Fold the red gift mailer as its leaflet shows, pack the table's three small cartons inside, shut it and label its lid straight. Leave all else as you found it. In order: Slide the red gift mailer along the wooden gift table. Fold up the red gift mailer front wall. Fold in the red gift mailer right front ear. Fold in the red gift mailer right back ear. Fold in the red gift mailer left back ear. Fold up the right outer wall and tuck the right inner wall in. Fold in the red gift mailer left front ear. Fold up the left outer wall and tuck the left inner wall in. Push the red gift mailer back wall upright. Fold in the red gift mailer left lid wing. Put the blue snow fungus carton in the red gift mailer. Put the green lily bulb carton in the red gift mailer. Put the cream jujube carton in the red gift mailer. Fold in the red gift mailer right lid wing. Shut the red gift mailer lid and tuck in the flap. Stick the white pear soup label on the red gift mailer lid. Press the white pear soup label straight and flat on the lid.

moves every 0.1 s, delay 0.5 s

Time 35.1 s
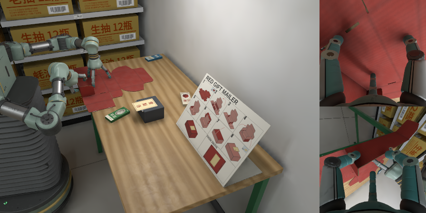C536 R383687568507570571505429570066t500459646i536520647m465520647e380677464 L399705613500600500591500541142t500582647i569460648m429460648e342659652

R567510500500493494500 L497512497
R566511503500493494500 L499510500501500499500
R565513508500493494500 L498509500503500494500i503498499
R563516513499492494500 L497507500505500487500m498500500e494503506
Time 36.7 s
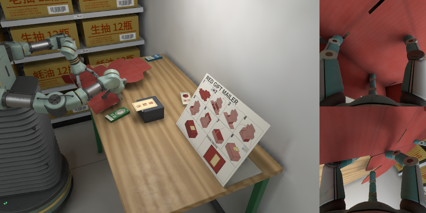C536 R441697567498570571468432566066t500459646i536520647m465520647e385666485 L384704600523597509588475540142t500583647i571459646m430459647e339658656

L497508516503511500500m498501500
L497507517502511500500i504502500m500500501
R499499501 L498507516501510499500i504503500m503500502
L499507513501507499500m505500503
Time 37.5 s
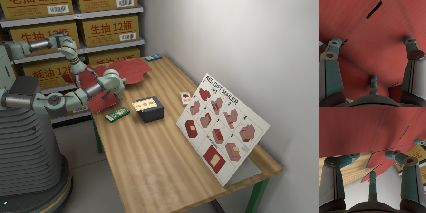C536 R441697566498570571468432566066t500459646i536520647m465520647e385666484 L383704603522597511592475530142t500581647i568453646m423460645e337657658

Li507510499m511500503
R496500506500499500500 Lt500502499i507511499m512500503
R491500515500497500500 Lt500502499i506511499m513500503
R487501522500496500500 L501507505500502499500i506512500m513500504
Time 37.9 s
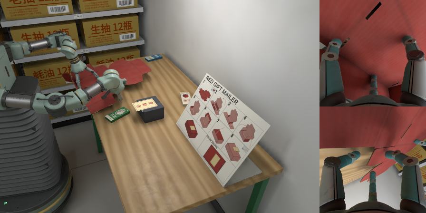C536 R441697566498570571468432566066t500459646i536520647m465520647e385666485 L383704604522597510593476527142t500580647i568452647m423460645e336656659

R485501525500495500500 L502507505500503501500t500502500i505513501m513500504
R488500521 L503508506498503506500i504513501m513500504
R492497515499498500500 L506510507496503512500i503513501m513501504
R495492512498499500500 L507511507494502515500i502513501m512501504
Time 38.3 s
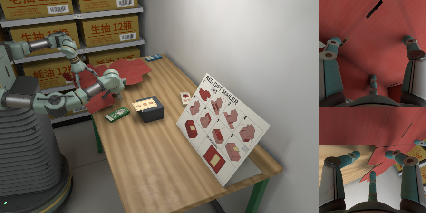C536 R441697567498570571468432566066t500459646i536520647m465520647e385666485 L383704604523597510593476527142t500581647i570454646m425459645e335657659

R496484513496500500500 L507512507494502516500i501513502
R495481515495500500500 L506512506496503512500i500512502m512502504
R494481516495500499500t500501500 L504511506498503507500i498512503m512503505
R494485513496500499500t500502500 L501511504i497511503
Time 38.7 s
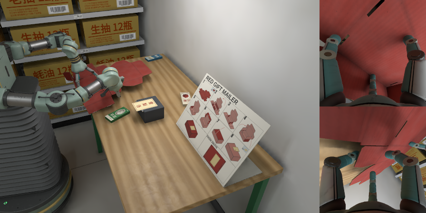C536 R437697574495570571465432565067t500458646i536520647m465520647e385666489 L383705605519598507594480527142t500582647i574458645m428458645e335657659

Li495511503m510503504
Rt500503500 L500511502t500499500i495510504m510503504
L500512502i494510504m509503504
Rt500503500 Li493510504m509503503
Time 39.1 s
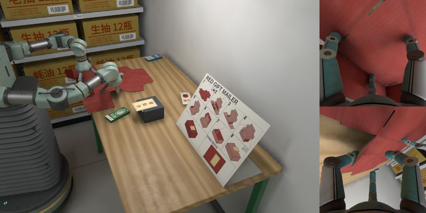C536 R436693578495573568465435567067t500457647i536520647m465520647e385662493 L385706605502600499596498528142t500583647i577461645m430457646e337657658

L500513502t500498501i492510504m508504503
Li491510504
Li490509504
Rt500503499 Lt500497501i489509505m508504503
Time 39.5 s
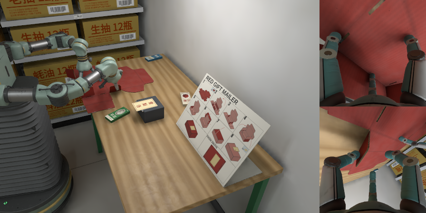C536 R435691580495575566464437569067t500458647i536520647m465520647e386659496 L385706606500600499596500527142t500584646i577462645m431458647e337657658

L500513502i488509505m507504503
Lt500497501i487509505
Lt500496501i486508505m507505502
R498498502499501500500 Li485508506
R494495509497504500500 Lt500496502i485508506
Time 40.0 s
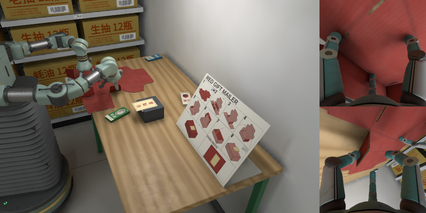C536 R435691580495575566464437569067t500458647i536520647m465520647e386659496 L385706606500600499596500527142t500584646i577462645m430458647e337657657

R489491518495507500500t500501500i496498500m504498500 Li484507506
R485493527495506500500i495498500 Lt500496502i483508506
R484498531496504500500t500501500i492496500m508496500 Li483507506m508506504
R485507531t500504499i496498499m503498499 Lt500496502i482508506
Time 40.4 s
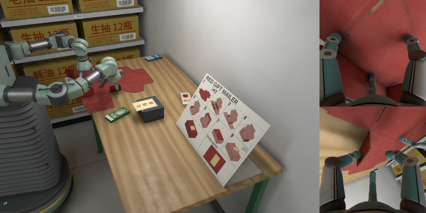C536 R435691580495575566464437569066t500459647i536520647m465520647e386659496 L385706606501600499596500527142t500583646i576461645m429458647e337657657

R487515528t500507498i495497498m505497498 Li481508507
R489523525t500509499i495497498m505497498
R491526521i495497499m505497499 Li481508507m510506505
R493523516t500507499i494497499m506497499 Lt500496501i480508506
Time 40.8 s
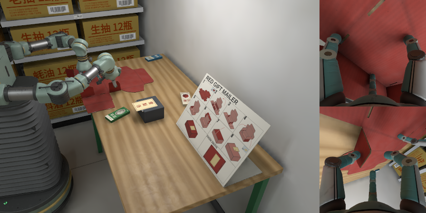C536 R432689586499578563468440574062t500459647i533519647m467519647e385657497 L385706606501600500597499526142t500583646i575459645m428458646e338657657

R495518510t500507499i493496499m507496499 Li480508506
R497510505t500507499i493496498m508495498 Li480508506
Rt500507499i492495498m508495498 Li479509506m511507504
Rt500507499i492495498m508495498 Lt500495502
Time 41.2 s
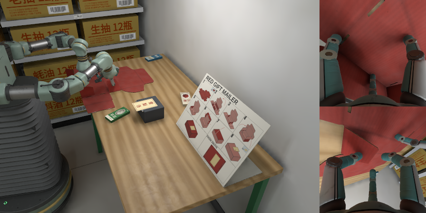C536 R428693594499579562469441575050t500464645i527516645m473516645e384659504 L385706606501600500597499526142t500582647i574459646m428458646e338657657

Rt500507499i492495498m507496498
Rt500507498i492496497m508496497 Li479509507m512507504
Rt500493503i509506504m490505504 Li478509507
Rt500489505
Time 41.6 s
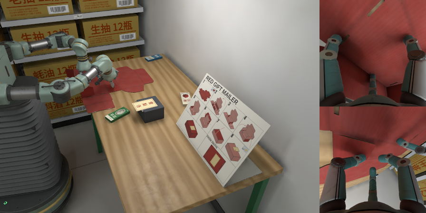C536 R426699598499579562469441575031t500474644i519511644m481511644e383663507 L385706606501600500597499525142t500582646i573458646m428459646e338657657

Rt500487505 Lm513507505
Rt500492503m495503502 Li477509507
Rt500493502
Lm514507505
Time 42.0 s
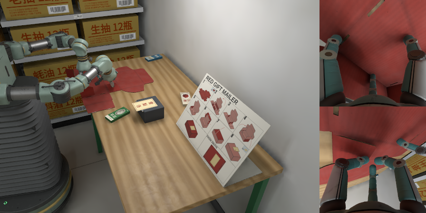C536 R426699598499579562469441575012t500482643i510506641m489506641e383663507 L385706606501600500597499525142t500582646i573459646m428459646e338656657

Li476510507
R502496497
R503490493t500490501i504502500m496502500 Lt500494502
R506481487t500488501i505503500m495503500 Lm515507505
R508473481t500492500i504502500m497502500 Li475510507
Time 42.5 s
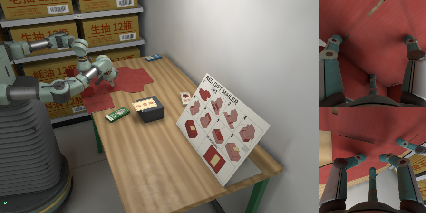C536 R426699598499579562469441574036t500474647i522513646m477513646e383663507 L385706606501600500597499525142t500582646i573459646m428459646e338656657

R510472475t500489499i508504500m493505500 Lm515507506
R511477471t500493499i505502500m495503500
R513487467502500500500i508505500m492505500 Li474510507m516508506
R513495466504500500500t500501499i506503500m494503500
R510500473 Li474511506
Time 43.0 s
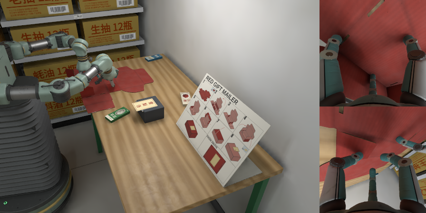C536 R427696596500579562469441575048t500464648i526515646m474515646e383661506 L385706606501600500597499525142t500582646i573458646m428459646e338656657

Rt500502500
Li473511506m516508505
Rt500501500 Lm517508505
Li473511507
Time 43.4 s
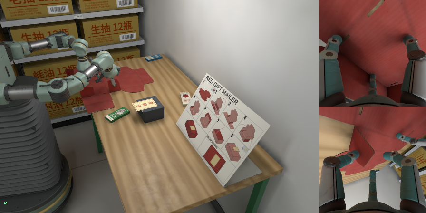C536 R431689587500578562469441574064t500456647i532519646m467519647e385657500 L385706606501600500597499525142t500582646i572458646m428459646e338656657

hold
R494493497498501501500t500496500i504502500m496502500 L499509500
R482480491493504502500 L499502500
R469467488488507503500t500492500i507504500m493504500 L499494501498495501500i487506505m510505504
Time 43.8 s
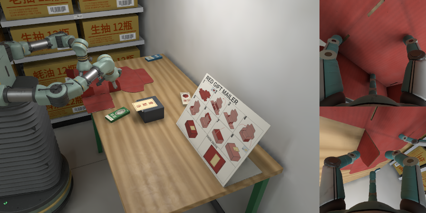C536 R433689582500576564469439573067t500458647i536520646m464520647e386659494 L385706606501600500597500525142t500582646i572459646m428459646e338656657

R459460487484510503500t500493500i507504500m493504500 L500487504494489502500t500488503i484510505m516509505
R453461493482511504500t500493500i506504500m494504500e499460498 L501482507491482503500t500478505i474516505m527516506
R452467499481512504500t500491500i508505500m492505500e498461513 L502478512489479504500t500468504i461523500m539523501
R452477507480512504500t500494500 L503477516489477505500t500471501i464521496m536521497
R455488514480512504500t500489500i510506500m490506500 L504479520489477505500t500479498i474515494m526516494
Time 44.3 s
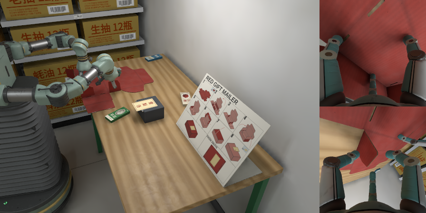C536 R432688581500578563470440574071t500456646i538522646m462522647e386657493 L385705606500600500597500525142t500582647i570459647m429459646e338656657

R457502518480512505500t500495500i505503500m495503500 L505481523489477505500t500521495i530483496m471484495
R459514522480512505500t500488500i510506500m490506500 L507483527489478505500t500518497i519489498m482490497
R460528522480512505500t500496500i504502500m496502500 L508484530489478505500t500506496i519489497m481489497
R462541522481511504500t500489500i510506500m490506500 L508485532489478505500t500500498i510494497m490494497
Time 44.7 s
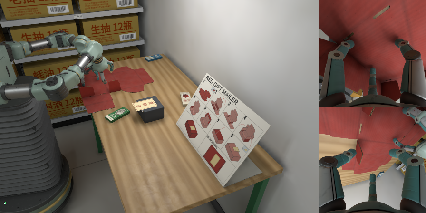C536 R419676578503588548481454587089t500447647i545526646m455526647e386645490 L385701608497600493592505539093t500560652i544474653m455474653e336656659

R466551519482510504500t500497500i503502500m497502500 L508487533489478505500t500504499i512493499m488493499
R469558515485509503500t500489500i509505500m491505500 L509489535489478505500
R475556510489507502500t500497500i503502500m497502500 L509491536489477506500t500501500i502499500m498498500
R480550506493504501500t500490500i509505500m491505500 L510493537489477506500
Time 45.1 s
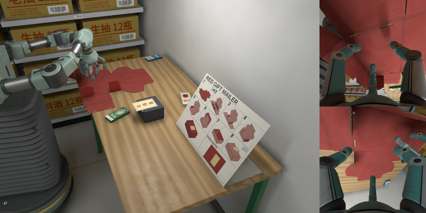C536 R405676583503596527495473596108t500438647i554531647m446531647e384636501 L387695615495598479579516560089t500560649i542475650m458476650e332656662

R487539503 L510494536490477506500t500495500i497502500m504502500
R493527501i505503500 L510496535490478505500i497502500
R497518500 L509498534490478505500t500491499i491505500m509506500
R500512500 L509499533489478505500t500499500i498501500m502502500
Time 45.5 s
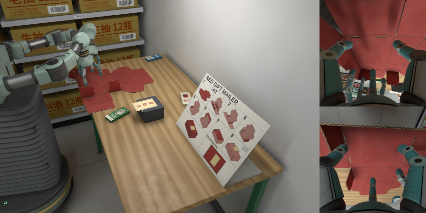C536 R395688588501600508506492599125t500430647i561535647m439535647e380639516 L389692624496595468563527572104t500561647i552470647m448470647e328656665

R500510500501500498500 L509501531489477505500t500499500i496502500m504502500
R499509499503500495500 L509503529489477505500t500501500i497502500m503501500
R498508498505500489500 L509506526489477505500t500492500m504502500
R496507497507500483500m500501499 L509507523490478505500t500497500i496502500m504502500
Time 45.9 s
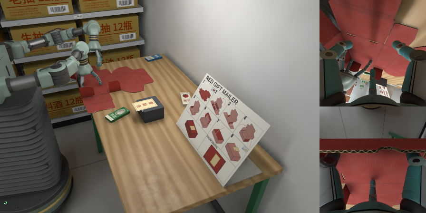C536 R389705590500600500511500599142t500419647i571541647m429541647e379648520 L394689637500589455539542582102t500558647i551470647m449470647e326656667

R496507497508500481500 L508509518490478505500t500491500i496502500m504503500
R496507498507500483500t500503501i499502500 L507510513489478506500t500496500i496502500m504503500
R498508498505500488500m500501500 L506512508489477506500t500496500i496503500m504503500e495524500
R499509499i499502500 L506514503489477506500t500495500i496503500m504502500e491527501
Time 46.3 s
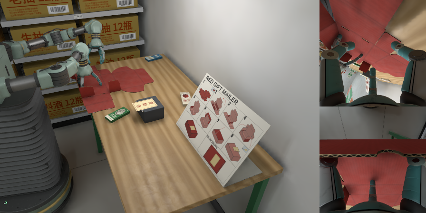C536 R389706591501600501512499599142t500417646i572540647m429540647e379649520 L396689646507584446518552583093t500556647i547473647m453473647e325657668

Rt500504501 L504513500491481504500t500495500i496503500m504502500
Ri498502500 L502508499494488503500t500496499i495503499m505503499
Rt500504502 L501503499497494501500t500490498i487508497m514508497
Rm501502500 Lt500499500i499500500m501500500
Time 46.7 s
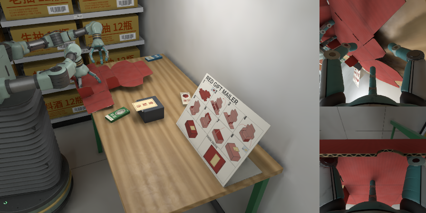C536 R388705590518598508511490599142t500417646i572540646m429541646e381649515 L399692653517577439492563577080t500547647i542476647m459476647e324660668

Lm498499501
Rt500505502i498501501 Li505497501
Rt500505502 L500499497
L504499489
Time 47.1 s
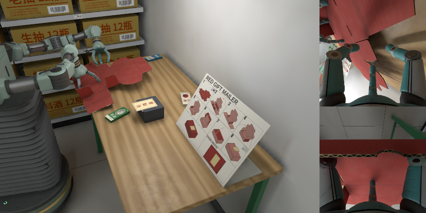C536 R388704590523597510510487599142t500417646i571541646m429541646e381649514 L401696654527571436473570566070t500542647i537479647m463479647e321668669

Rt500505502m501502501 L508500479
Rt500506502 L512501471
R501510500501500500500 L513501469
R502511500498500505500i498501501 L510500476
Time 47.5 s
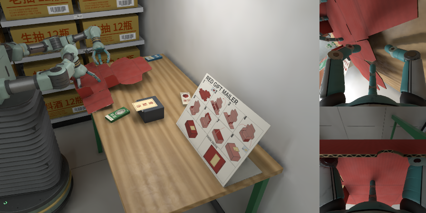C536 R388704590523597510510488599142t500417646i571541646m429541646e381649515 L402696654528571435472571565065t500541647i535480647m465480647e320669669

R503512501496500511500 L507499484501500500500t500497500i497501500m502501500
R504513501493500516500t500506503 L506501488505501503500t500495499i494503499m507504499
R503514501493500518500 L507502487510502507500t500488497i486508496m514508496
R502514501495500514500m501501499 L509503483515503510500t500481494i477513491m524514490
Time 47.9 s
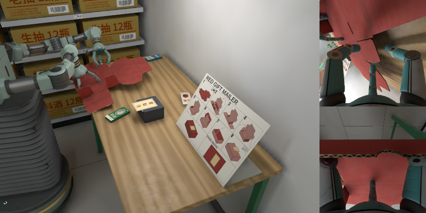C536 R388704590523597510510488599142t500417646i571541646m429541647e381649515 L403697649528571435472570565066t500541647i536480646m465480647e321670668

R501514500497500508500t500506502i498500501 L510503481518503512500t500480493i477513490m523513489
R499514499 L509503482520503513500t500482493i480512490m520512489
R499515499m502501500 L509503486521502513500t500491497i491505497m508505497
L508504489521502513500t500486496i488507495m511506496
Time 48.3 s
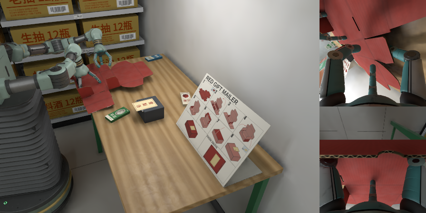C536 R388705590513599505511493599142t500418646i571542646m429541647e381648517 L406697643528572436471569566063t500540647i534480646m466481647e323671666

R499517500m502500501 L508505491521501513500t500491499i493504498m507503499
L506505493521501513500t500492498i491505496m509505496
R498519500 L505506495521501513500t500491496i489506493m511506494
Rt500507502 L504508497520501512500m511506493
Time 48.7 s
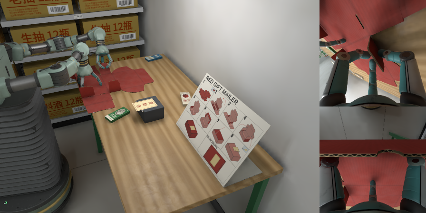C536 R389706591500600500511500599142t500417647i571541647m429541646e379648521 L409699639518583447467556576017t500522641i512493638m489494638e331665662

Ri497499501 L503509498519501511500
Rm503499501 L502509500515500509500
L502508501511500507500
Rm503499502 L501508502
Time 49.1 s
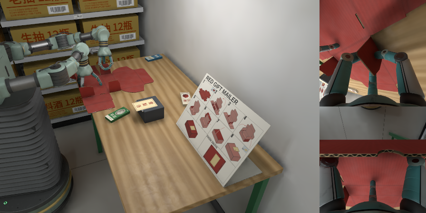C536 R389706590500600500511500599142t500418647i571542647m428542646e379648521 L411700636503595469462530588002t500513640i506497637m495497637e340657655

R499519499
Rm504499502
Ri498498502m504499502
hold
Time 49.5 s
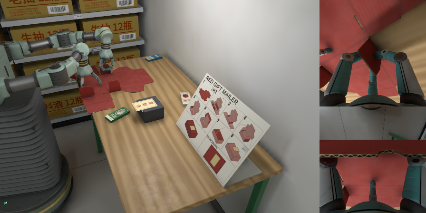C536 R389706590500600500511500599142t500418646i571542646m428542646e379648522 L411700635491599489460506592000t500512639i507497637m496498636e347651647

Rt500508503i497497502
Rm504498502
hold
L499505500501501500500
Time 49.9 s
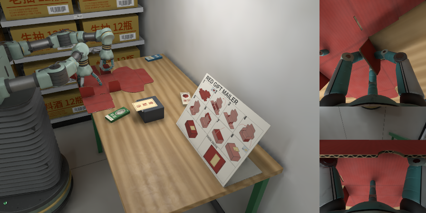C536 R389706590500600500511500599142t500418646i571542646m428542646e379648522 L411700635488599494460500592000t500512639i507497637m496498636e349650644

L497502498501501499500
Rm504498502 L493498496502501496500
Rt500508504i497497502 L489495495503500492500
R498519499500500500500t500509504m504498502 L485492493505500488500
L482491492505500486500
Rm504498501 L481492491506500485500
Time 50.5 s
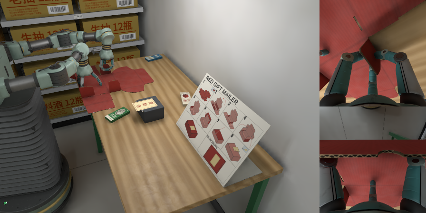C536 R389706590500600500511500599142t500417646i571542647m429542647e379649521 L411700635488599495460500592000t500512639i506497637m496498636e349650644

Ri495499501 L480493491505499485500
Rt500510503 L480495490505499485500
Rt500511503m502498501 L479496490505500486500
Ri493500502 L479498489506500486500e477507519
